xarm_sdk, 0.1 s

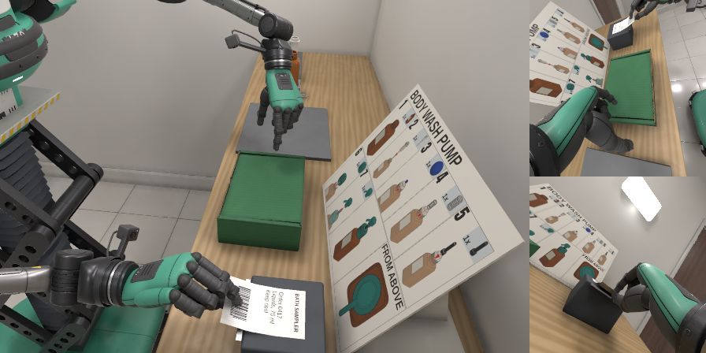R 548 -329 86, 83 -9 -55, 55 1 84, 0, tips 16 46 123, 17 58 124, 7 44 69, -10 40 61, -21 40 55. L 562 100 119, -18 5 -98, -47 87 13, 54, tips 15 0 124, 15 -94 125, 6 -44 74, -10 -40 66, -21 -39 59. Base. Camera 611 -642 535, -6 81 -59, 99 10 4
right.set_servo_cartesian([548.0, -329.1, 85.9, 123.1, 3.5, 85.9])
right.set_gripper_position(0)
right.move_thumb(15.7, 45.9, 122.7)
right.move_index(16.5, 57.7, 124.1)
right.move_middle(6.6, 43.9, 69.4)
right.move_ring(-9.8, 40.4, 61.0)
right.move_little(-20.8, 39.9, 55.1)
left.set_servo_cartesian([561.9, 100.2, 119.0, 172.5, -7.9, -150.4])
left.set_gripper_position(481)
left.move_thumb(15.0, 0.3, 124.2)
left.move_index(15.4, -94.0, 124.9)
left.move_middle(6.4, -44.0, 74.1)
left.move_ring(-9.8, -40.1, 65.9)
left.move_little(-21.4, -39.0, 59.3)
base.move(0.0, 0.0, 0.0)

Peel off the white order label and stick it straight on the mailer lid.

right.set_servo_cartesian([545.8, -328.5, 118.3, 123.1, 3.6, 86.0])
right.move_thumb(16.2, 53.8, 119.0)
right.move_index(17.5, 47.7, 121.1)
right.move_middle(6.6, 43.9, 66.5)
right.move_ring(-9.8, 40.4, 58.4)
right.move_little(-20.8, 39.9, 53.1)
left.set_servo_cartesian([561.5, 100.3, 119.4, 172.5, -7.8, -150.5])
left.set_gripper_position(482)
left.move_thumb(14.9, 0.7, 123.9)
left.move_index(15.3, -94.7, 125.1)
left.move_middle(6.4, -44.0, 74.2)
left.move_ring(-9.9, -40.1, 66.0)
left.move_little(-21.3, -38.8, 59.6)
base.move(0.0, 0.1, 0.0)
